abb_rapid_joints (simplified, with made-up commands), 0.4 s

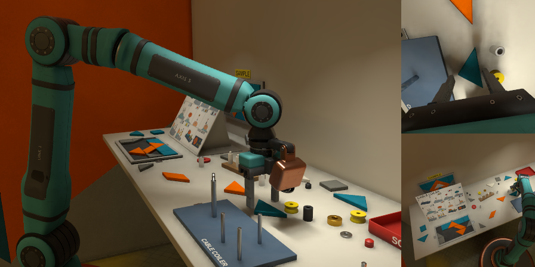R joints 56 5 107 0 67 48, 416 -515 35, 1 0 -100, 97 -24 0, 64. Camera -246 -1051 389, 64 74 -22, 75 -66 -3
MoveAbsJ [55.5,5.2,107.2,0.4,67.4,48.0], v10, fine, tool0;
g_MoveTo 64.0;

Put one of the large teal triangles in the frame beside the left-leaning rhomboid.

MoveAbsJ [55.3,5.6,108.2,0.0,65.8,48.3], v30, fine, tool0;
g_MoveTo 60.0;
